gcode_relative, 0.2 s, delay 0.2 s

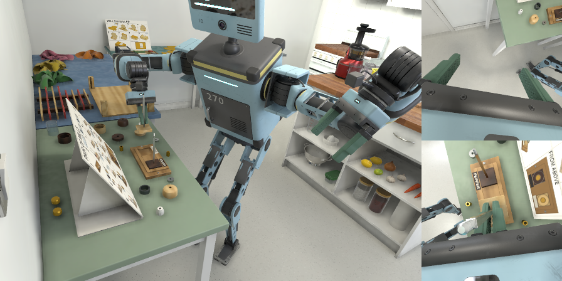R 436 -167 164, 22 44 -87, 90 -44 0, 6. L 497 527 390, 33 -39 -86, -76 -65 0, 110. Base. Camera 1127 622 678, -73 -48 -49, -60 80 11

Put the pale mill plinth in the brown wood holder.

T1 G91 G1 X-0.7 Y0.5 Z-38.1 A-0.1 B0.0 C0.8 S0.0
